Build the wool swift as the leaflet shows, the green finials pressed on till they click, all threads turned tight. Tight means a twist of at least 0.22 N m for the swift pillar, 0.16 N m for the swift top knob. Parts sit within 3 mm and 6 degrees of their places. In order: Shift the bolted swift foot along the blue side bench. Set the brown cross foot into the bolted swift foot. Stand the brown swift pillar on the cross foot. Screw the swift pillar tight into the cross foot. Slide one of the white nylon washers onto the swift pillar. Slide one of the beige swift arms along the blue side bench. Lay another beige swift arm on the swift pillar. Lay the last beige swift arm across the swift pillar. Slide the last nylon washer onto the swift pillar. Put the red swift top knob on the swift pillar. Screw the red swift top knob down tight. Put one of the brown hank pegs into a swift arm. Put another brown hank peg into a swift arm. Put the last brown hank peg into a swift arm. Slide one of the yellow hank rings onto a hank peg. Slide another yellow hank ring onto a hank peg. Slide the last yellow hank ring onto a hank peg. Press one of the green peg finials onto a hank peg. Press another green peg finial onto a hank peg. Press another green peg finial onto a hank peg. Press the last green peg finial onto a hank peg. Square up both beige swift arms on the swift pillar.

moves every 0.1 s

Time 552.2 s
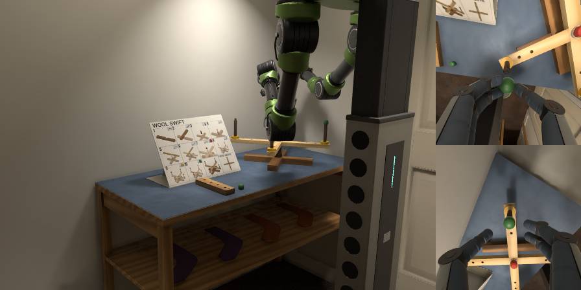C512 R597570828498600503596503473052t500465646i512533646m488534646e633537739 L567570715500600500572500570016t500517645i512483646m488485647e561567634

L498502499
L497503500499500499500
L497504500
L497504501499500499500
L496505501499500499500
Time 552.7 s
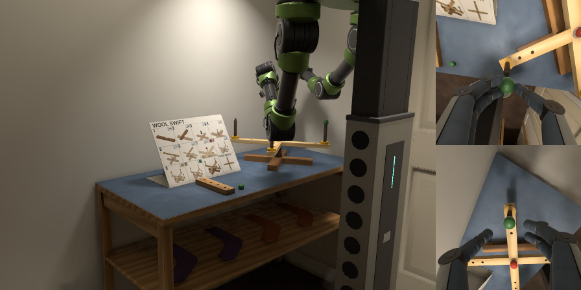C512 R597570828498600503596503473052t500465646i512533646m488534646e633537739 L566571715501600499572500570016t500517645i512483646m488485647e560567634

L496505501
L496505500499500499500
L497505500499500499500
L497505500499500499500
L497505500
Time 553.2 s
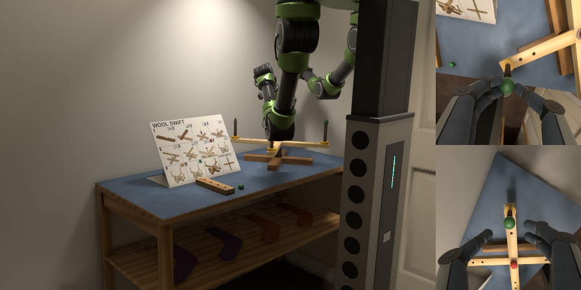C512 R597570828498600503596503473052t500465646i512533646m488534646e633537739 L565573716502600497572500570016t500517645i512483646m488485647e559567634

L498505500
L499505499
L500506499
L500506498
L500506498
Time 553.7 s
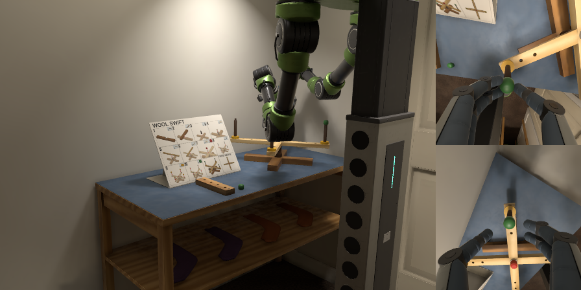C512 R597570828498600503596503473052t500465646i512533646m488534646e633537739 L565576716503600497572500570016t500517645i512483646m488485647e559567633

L500506498
L500506499
L500507499
L500507499
L500507498
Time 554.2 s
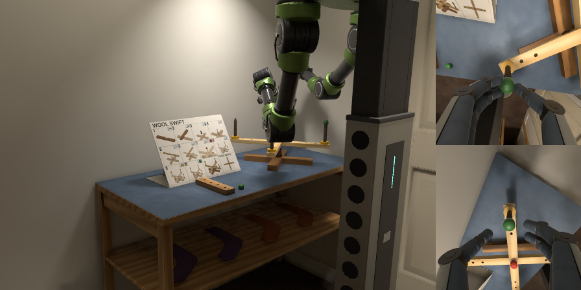C512 R597570828498600503596503473052t500465646i512533646m488534646e633537739 L565578716503600497572500570016t500517645i512483646m488485647e560568632

L500507498
L500507498500500499500
L500507498
L500507498
L500508499500500500500
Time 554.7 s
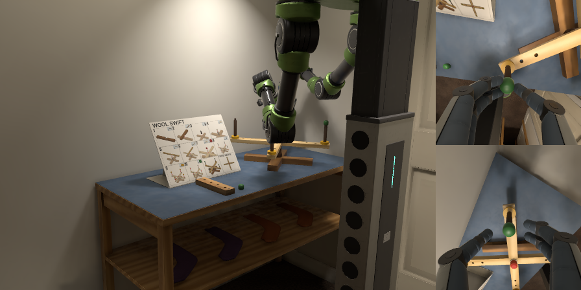C512 R597570828498600503596503473052t500465646i512533646m488534646e633537739 L565581716503600497572500570016t500517645i512483646m488485647e560568631

L500507499i500506498m500507498
L500499499t500491496i500508497m500508497
hold
hold
Lt500491497
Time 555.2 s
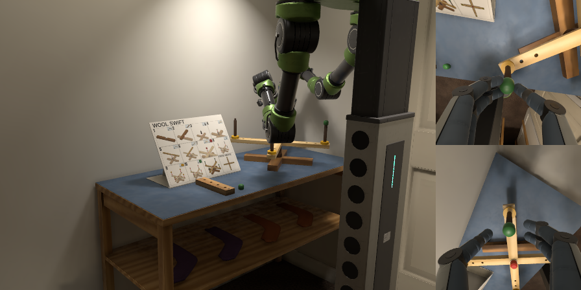C512 R597570828498600503596503473052t500465646i512533646m488534646e633537740 L565581716503600497572500570016t500517645i512483646m488485646e560568631

L500499498
hold
L500501498t500486495i500512496m500512496
L500504498t500476488i500520492m500520492
L500508498t500469482i500525488m500526487
L500511498i500525488
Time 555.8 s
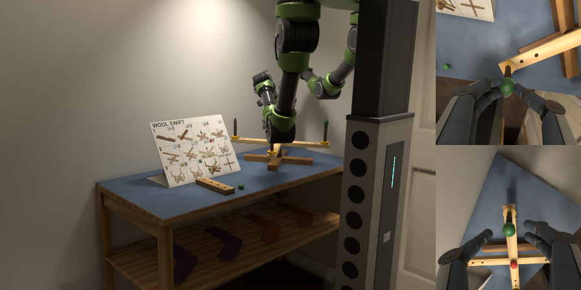C512 R597570828498600503596503473052t500465646i512533646m488534646e633537739 L565581716503600497572500570014t500515644i512483646m488486646e560568631

L500512499t500471484
hold
Li500526488
hold
hold
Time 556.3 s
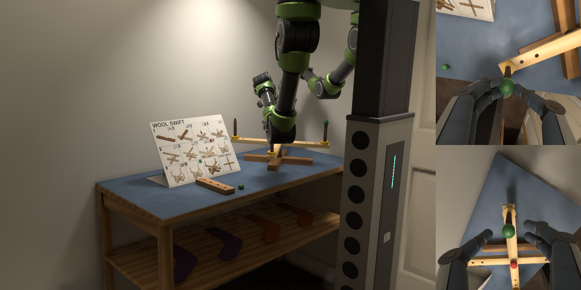C512 R597570828498600503596503473052t500465646i512533646m488534646e633537740 L565583716503600497572500570013t500515643i512483645m488486646e560568630

L500505498t500473485i500523491m500524489
L500501498t500478490i500518494m500519492
L500498498t500483493i500514495m500516494
L500496498t500486494i500512496m500514495
L500494498t500487496i500511497m500512496
L500492498t500489496i500510497m500511496
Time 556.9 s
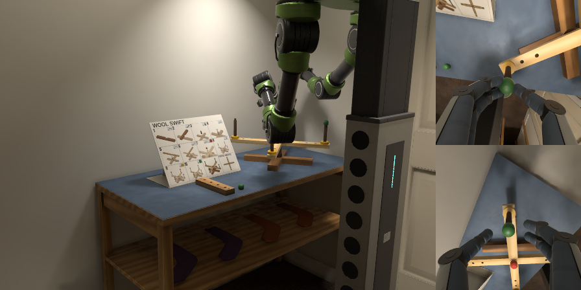C512 R597570828498600503596503473052t500465646i512533646m488534646e633537740 L565581716503600497572500570015t500516644i512483646m488485646e560568631

L500490498t500489496i500509497m500510496
L500490498t500490497i500508498m500509497
L500492499
Lt500491497i500507498
Lm500509497
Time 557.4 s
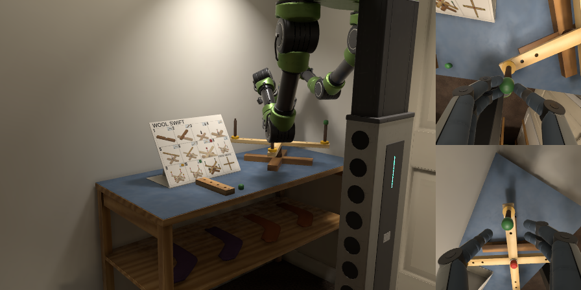C512 R597570828498600503596503473052t500465646i512533646m488534646e633537739 L565578716503600497572500570015t500516645i512483646m488485647e559568632

Lm500508497
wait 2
L500499498500499500500t500496499i500504499m500504499
L500499498500498500500t500501500i500501500m500501500
L500499498500499500500t500502500i500498500m500499500
R499499495 L500497498500501500500t500502500i500497500m500497500
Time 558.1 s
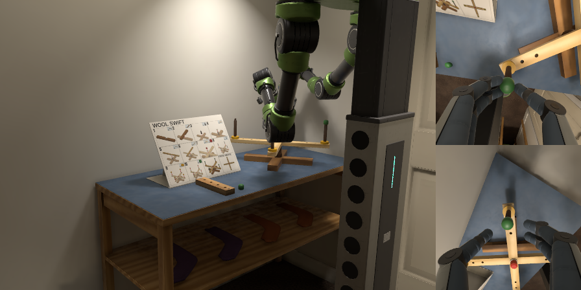C512 R597570828498600503596503473052t500465646i512533646m488534646e633537739 L565578716503600497571500571018t500518645i512482647m488484647e559568632

R495499481499497498500 L500482499t500503500i500496500m500496500
R489500464498493497500 L501464501501502500500t500508500i500492500m500489500
R481503447498489496500 L506447507503503500500t500511500i500490500m500488500
R475506437498486497500 L513437513505504500500
R469510432497485497500 L521434521506506500500
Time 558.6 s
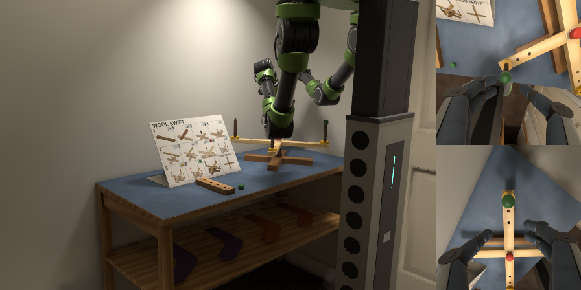C512 R593571818500600501598500480052t500465646i512533646m488534646e630545732 L566568717503600498573499569037t500527645i512473647m488474647e559564640

R467514431497484498500 L527434527507507500500
R465517432497483498500 L531437531507507500500t500501500
R464519433497483498500 L533439534507507500500
R463520433497483498500 L535440535507507500500
R462520434497483498500 L535441536507507500500
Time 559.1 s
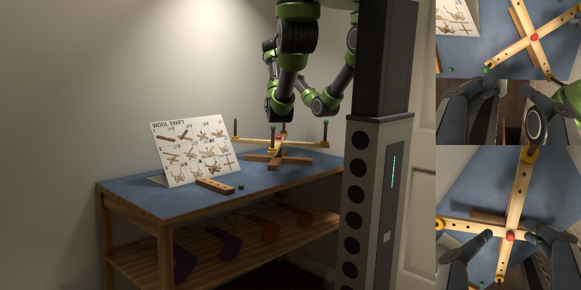C512 R578578790504600498600496504052t500465646i512533646m488534646e625556718 L578541731503600507579493561043t500531645i512470647m488470647e563550658

R463521434497483499500 L536442536508507500500
R463521434498483499500 L536442536508506500500
R464521433498483499500 L536443535508506500500
R465521433498483499500 L536445534507506500500
R466521432498483499500 L531451529506506500500
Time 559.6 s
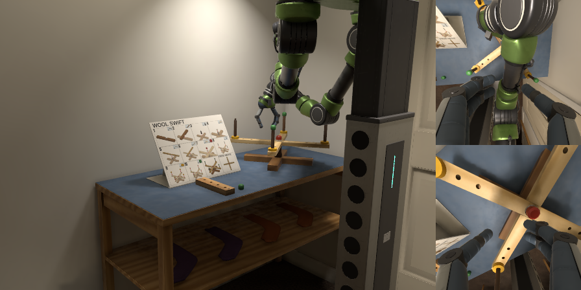C512 R564586764506600497596495527052t500465646i512533646m488534646e621563705 L592519745504599516584488553043t500531645i512470647m488470647e571533672

R467521432498483499500 L525460523505505500500
R467520431498483499500 L516474514
R468519431499483500500 L508486507
R469519430499483500500
R471518430499483500500
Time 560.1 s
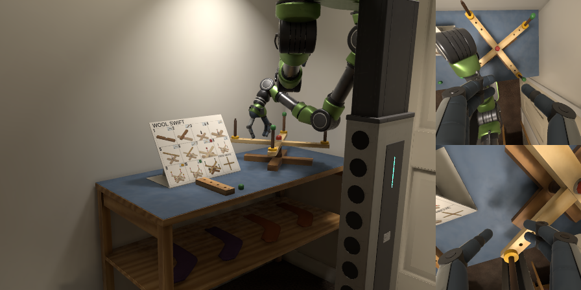C512 R550594739508600497587494548052t500465646i512533646m488534646e619567692 L599509752505598520586486549043t500531645i512470647m488470647e574523677

R473518428499483501500
R474517428499483501500
R476517427499484501500 L500499498501500500500
R476516427499484502500
R478516426499484502500
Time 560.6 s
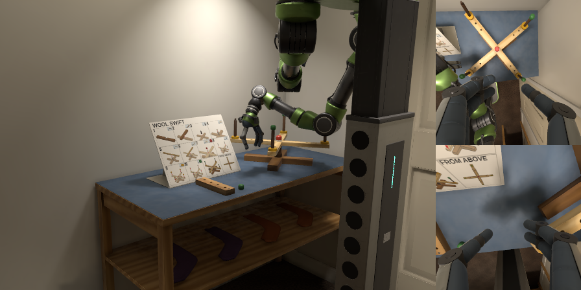C512 R541600714508600498576495565052t500465646i512533646m488534646e619570682 L599509752505598520586486549043t500531645i512470647m488470647e575523677

R478516426499483503500
R480517426499483503500
R481518426499483503500
R482520426499483503500
R483522428500483504500
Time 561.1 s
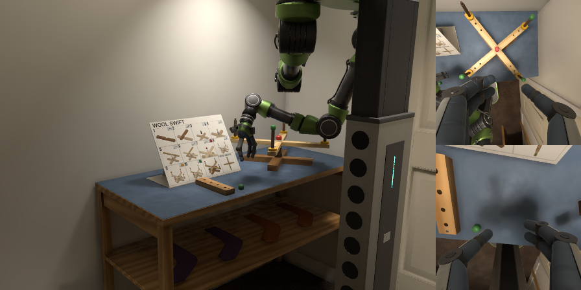C512 R531608683505600499558498582052t500465646i512533646m488534646e619571673 L599508752505598521586485549043t500531645i512470647m488470647e575523677

R484528431500482504500
R486533437500482504500
R489536449500484504500
R493535463499487503500
R496525478499491502500
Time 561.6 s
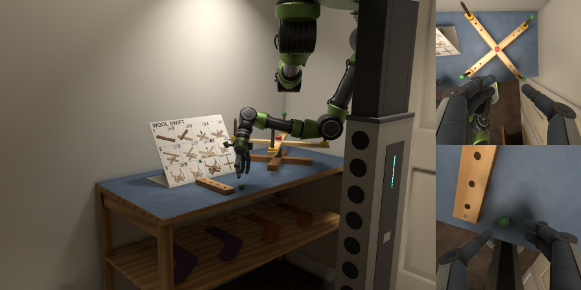C512 R525620661501600500538499593052t500465646i512533646m488534646e617571668 L599508752505598521586485549043t500531645i512470647m488470647e574523677

hold
hold
hold
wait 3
R500500499
R500502499t500504500i500496500m500496500
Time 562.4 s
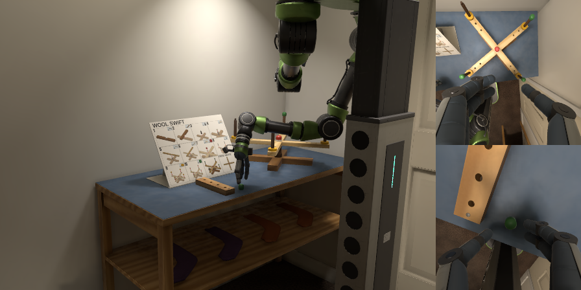C512 R525624658500600499534501594052t500465646i512533646m488534646e617571667 L599508752505598521586485549043t500531645i512470647m488470647e574523677

R501510500501500500500t500505500i500495500
R501519501t500505500m500495500
R501522501t500505500i500495500m500496500
R501520500t500505500i500495500m500496500
Rt500505500i500495500m500496500
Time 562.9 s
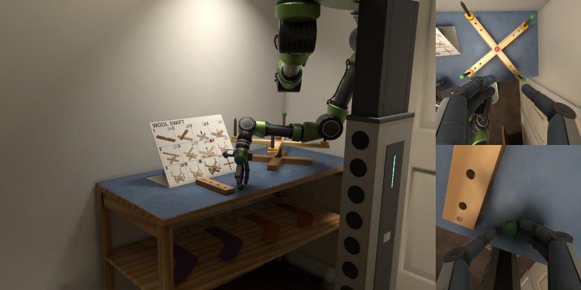C512 R525630659500600500534500594039t500472646i512527646m488528646e617571667 L599508752505598521586485549043t500531645i512470647m488470647e574523677

R501507499t500505500i500495500m500496500
Rt500505500i500495500m500496500
Rt500505500i500495500m500496500
Rt500505500i500495500m500496500
Rt500505500i500495500m500496500
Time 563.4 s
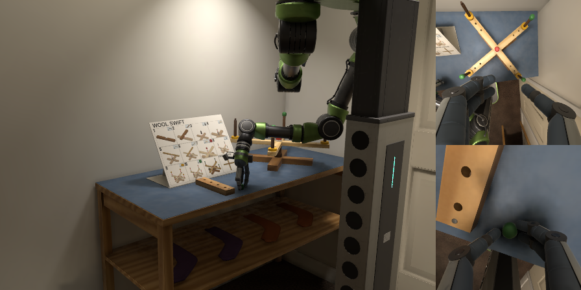C512 R525632659500600500534500594025t500479646i512520646m488523646e617571667 L599508752505598521586485549043t500531645i512470647m488470647e574523677

Rt500505500i500495500m500496500
Rt500505500i500495500m500496500
Rt500500499i500501500m500496501
Rt500499499m500496500
Ri500500499m500495500
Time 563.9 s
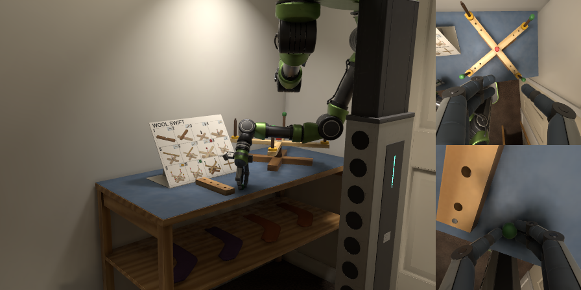C512 R525632659500600500534500594020t500482646i512519647m488518647e617571667 L599508752505598521586485549043t500531645i512470647m488470647e574523677

Rm500495500
Rm500499500
R500499499t500504499i500497499m500499499
Rt500506498i500496499m500498498
hold
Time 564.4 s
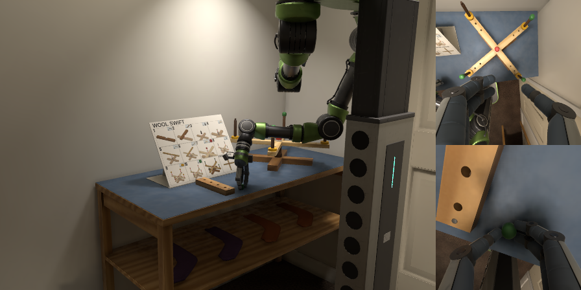C512 R525632659500600500534500594019t500481645i512518646m488515647e617571667 L599508752505598521586485549043t500531645i512470647m488470647e574523677

Ri500496499m500496499
Rt500505499i500495499m500495499
Rt500506498i500494498
hold
Ri500494498m500495498
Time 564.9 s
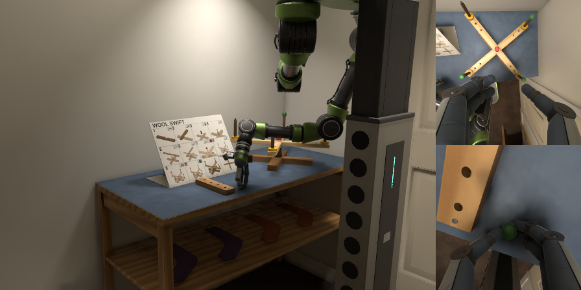C512 R525632659500600500534500594017t500482645i512517646m488515646e617571667 L599508752505598521586485549043t500531645i512470647m488470647e574523677

Rt500507498
hold
hold
hold
R500501500i500493498m500494498
hold
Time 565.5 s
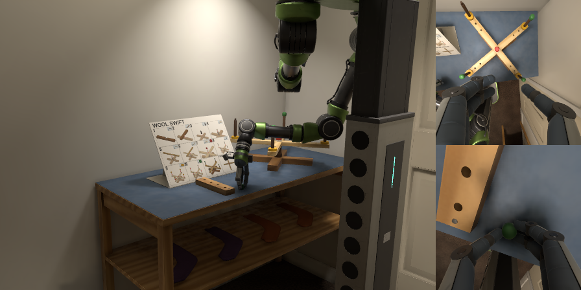C512 R525632659500600500534500594016t500483645i512517646m488514646e617571667 L599508752505598521586485549043t500531645i512470647m488470647e574523677

hold
Rt500508498
Rt500508497
Ri500493498
hold
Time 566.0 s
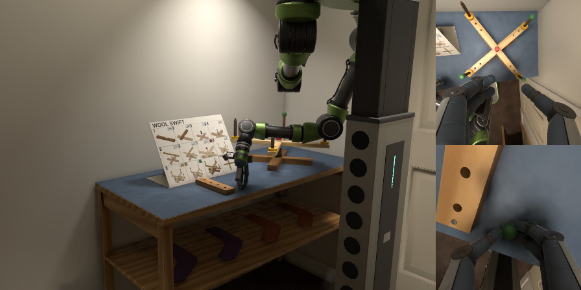C512 R525632659500600500534500594016t500483645i512517646m488514646e617571667 L599508752505598521586485549043t500531645i512470647m488470647e574523677

R501497499t500508497i500492497 L501497499
R501485501500501500500m500493497 L501485499
R500470504500504500500 L501469499
R499455516500509500500 L500454498
R499448529500514500500 L500446498
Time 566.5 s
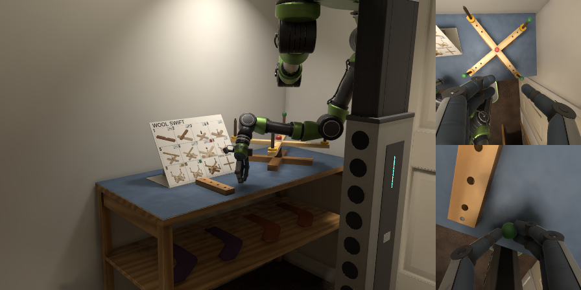C512 R525623661500600500539500592016t500483645i512517646m488514646e617571668 L599499752505598521586485549043t500531645i512470647m488470647e575518679

R499448544500517500500 L500448498
R499452553500519499500 L500457498
R498457560500519499500 L500472498
R498460563500519499500 L500485498
R498463565501519499500
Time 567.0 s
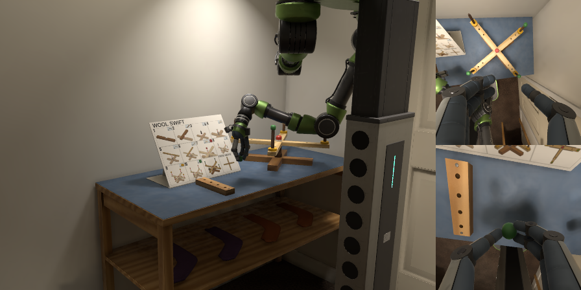C512 R525607681501600499558500581016t500483645i512517646m488514646e616570673 L599487752505598521586485549043t500531645i512470647m488470647e575506683

R498465566501518500500
R499466566501518500500 L501498498
R499467567501518500500
R499467567501518500500
R498468567501518500500
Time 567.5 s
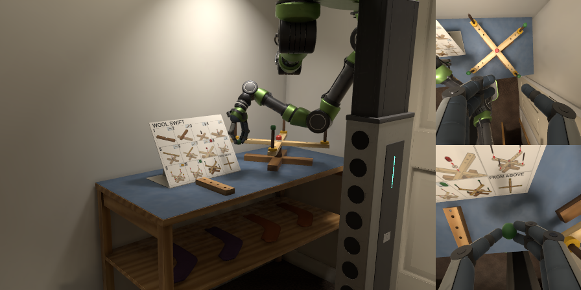C512 R524594707500600499576500565016t500483645i512517646m488514646e611566683 L599486752505598521586485549043t500531645i512470647m488470647e575505684

R498468567501517500500
R499469567500517500500
R499469568500518500500
R499469568501518500500
R499469568501518500500
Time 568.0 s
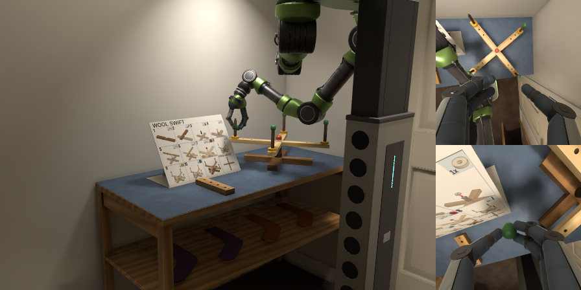C512 R524581736500600499591500543016t500483645i512517646m488514646e605559695 L599486752505598521586485549043t500531645i512470647m488470647e575505684

R499469568501518500500
R499470568501518500500
R499471568501519500500
R499473569501520500500
R499475569501520500500
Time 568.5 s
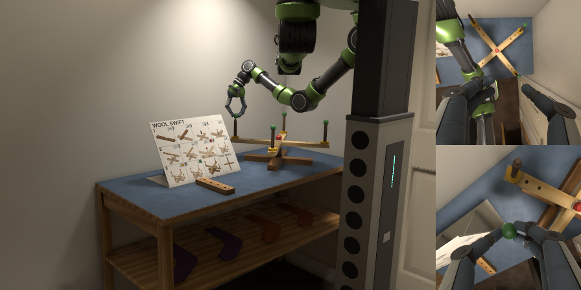C512 R524570764500600499598500518016t500483645i512517646m488514646e599548710 L599486752505598521586485549043t500531645i512470647m488470647e576506684

R499482568501521500500
R500490564501522500500
R500501551501520501500
R500509536501517501500t500509497i500492497m500494498
R500511520501511501500
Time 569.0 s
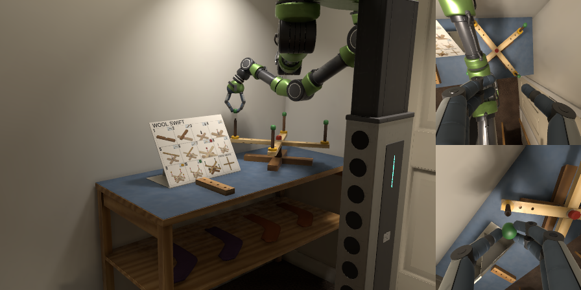C512 R524568784500600499600500494016t500483645i512517646m488514646e597537721 L599486752505598521586485549043t500531645i512470647m488470647e576506684

R500507508501506500500
hold
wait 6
R500498497
hold
hold
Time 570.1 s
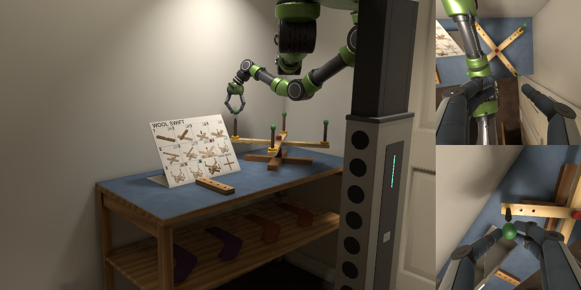C512 R524570787500600500599500489016t500483645i512517646m488514646e597536722 L599486752505598521586485549043t500531645i512470647m488470647e576506684

hold
R500499498
R500501498
R500503499
R500505499
R500505500
R500505500
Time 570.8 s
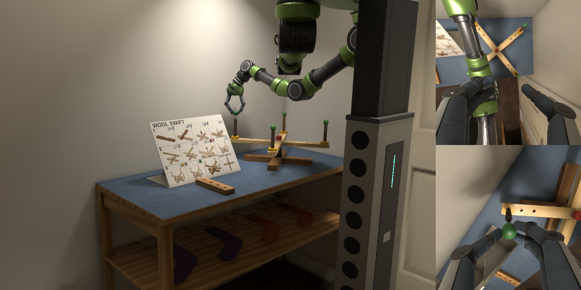C512 R524571787500600500599500489016t500483645i512517646m488514646e597537722 L599486752505598521586485549043t500531645i512470647m488470647e576506684

R500505500
R500505500
R500505500
R500505500
R500505499
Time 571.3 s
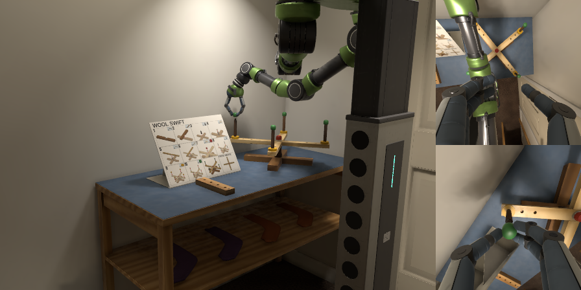C512 R524574787500600500599500489016t500483645i512517646m488514646e597537722 L599486752505598521586485549043t500531645i512470647m488470647e576506684

R500506499
R501506498
R501506498
R500506498
R500505499
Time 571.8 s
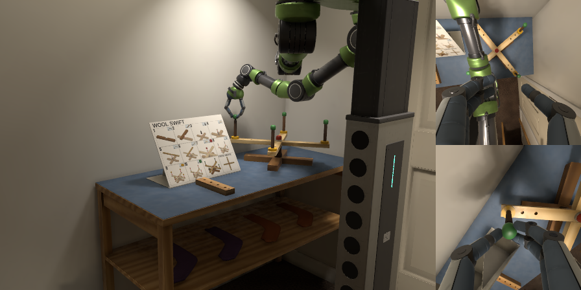C512 R524576788500600500599500489016t500483645i512517646m488514646e598537722 L599486752505598521586485549043t500531645i512470647m488470647e576506684

R500506499
R500506499
R500507498
R500507498
R500507498
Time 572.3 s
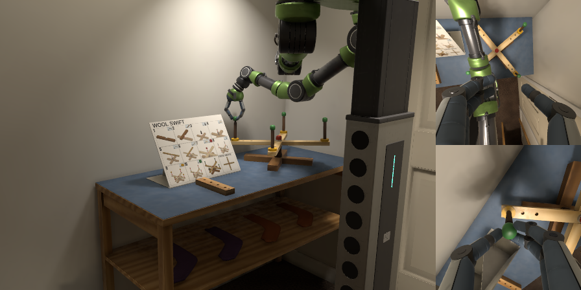C512 R524579788500600500599500489016t500483645i512517646m488514646e598538721 L599486752505598521586485549043t500531645i512470647m488470647e575506684

R500507498
R500499498
hold
hold
hold
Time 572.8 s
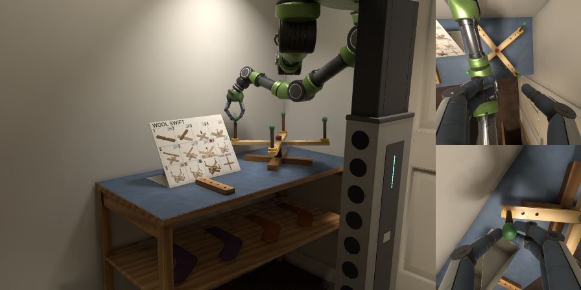C512 R524579788500600500599500489015t500483645i512516645m488514646e598538721 L599486752505598521586485549043t500531645i512470647m488470647e575506684

hold
hold
R501496498
R500493498
R500490499
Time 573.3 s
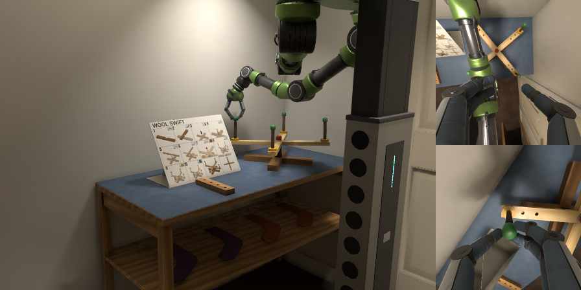C512 R524578788500600500599500489016t500483645i512517646m488514646e598538721 L599486752505598521586485549043t500531645i512470647m488470647e575506684

R500488499
R500487498
R501487497
R500487493
R500488490
